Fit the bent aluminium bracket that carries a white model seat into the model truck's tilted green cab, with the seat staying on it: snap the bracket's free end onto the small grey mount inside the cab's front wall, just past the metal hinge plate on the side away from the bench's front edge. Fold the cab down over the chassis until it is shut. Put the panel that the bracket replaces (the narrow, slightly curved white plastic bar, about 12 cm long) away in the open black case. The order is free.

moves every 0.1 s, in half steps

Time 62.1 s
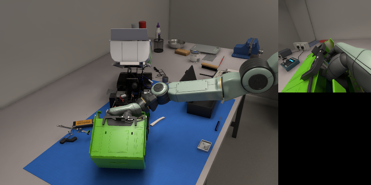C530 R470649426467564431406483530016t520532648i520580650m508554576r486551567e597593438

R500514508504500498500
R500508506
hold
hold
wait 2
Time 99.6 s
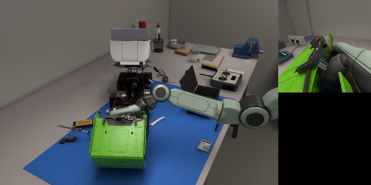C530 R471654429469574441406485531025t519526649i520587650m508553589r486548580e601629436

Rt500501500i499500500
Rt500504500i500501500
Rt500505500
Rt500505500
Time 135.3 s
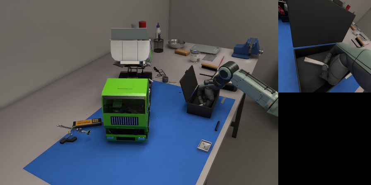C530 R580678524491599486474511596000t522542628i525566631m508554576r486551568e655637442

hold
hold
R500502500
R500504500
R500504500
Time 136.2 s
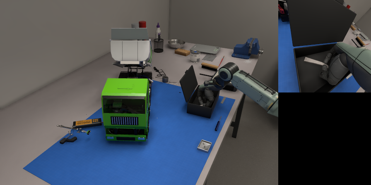C530 R580679524491599487474511596000t523541628i525565631m508554576r486551568e655637442

R500500500
hold
hold
hold
hold
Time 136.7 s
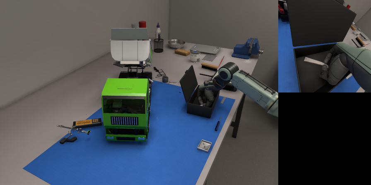C530 R580679524491599486474511596000t523541628i525566631m508554576r486551568e655637442

hold
Rt501504499r500501500
Rt500501500i500498499
Rt500499500i500501500r500499500
Rr500499500
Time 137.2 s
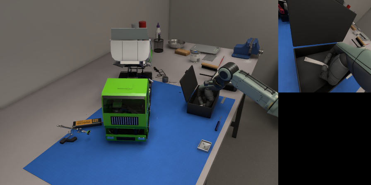C530 R580679524491599486474511596000t522540629i525566631m508554576r486551568e655637442

Rt500499500i500501500
Ri500502500
Rt500497499i499504500
Rt500494499i499510500m500499503r500499503
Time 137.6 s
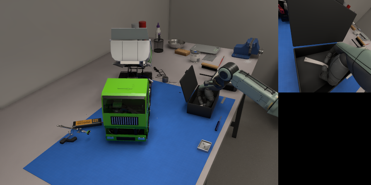C530 R580679524491599486474511596004t522538628i525569630m508554576r486550568e655637442

Rt500495500i498512500m500500507r500499506
Rt500498501i498511501m500498509r500499506
Rt500501501m500499508r500499507
Ri499504501m500500506r500499506
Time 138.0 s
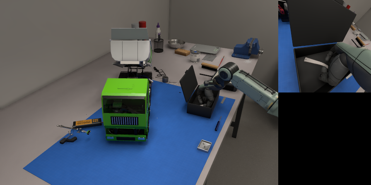C530 R580678524491599487474511596011t522536629i523579630m508552586r487549576e655637442

Rt500501500
R500500500i499501501r500500503
Rm500500501
R500494500i500499501
R500484500i500498501
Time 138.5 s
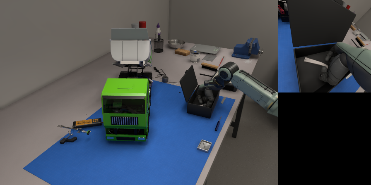C530 R580678524491599486474511596011t522536629i523580631m508552589r487548580e655637442

R500470500i500497500
R500458500i500497500
R502446498i500498499
R504434498
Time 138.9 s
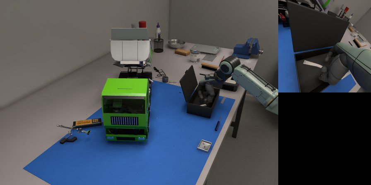C530 R581669524491599487474511596009t522536629i523577631m508552589r487548580e653636443

R506420494
R509410487
R513406479
R516406471
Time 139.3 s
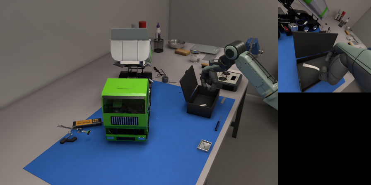C530 R583650521491599487474510596009t522536629i523577630m508552589r487548580e651634446

R514420471
R511440479498498500500
R507468488
hold
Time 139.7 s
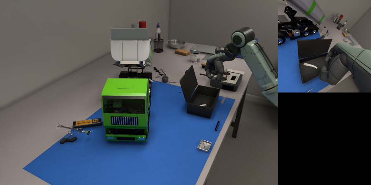C530 R585636516491599487473510596009t522536629i523577630m508552589r487548580e648633448

hold
R498500500
hold
hold
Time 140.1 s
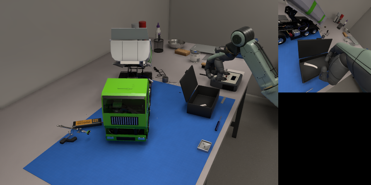C530 R585636516491599486473511596009t522536629i523577630m508552589r487548580e648633449

hold
hold
hold
hold
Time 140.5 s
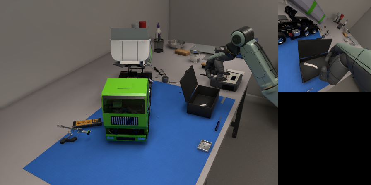C530 R585636516491599486473511596009t522536629i523577630m508552589r487548580e648633449

hold
hold
hold
hold
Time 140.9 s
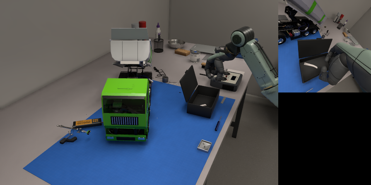C530 R585636516491599486473511596009t522536629i523577630m508552589r487548580e648633449

done
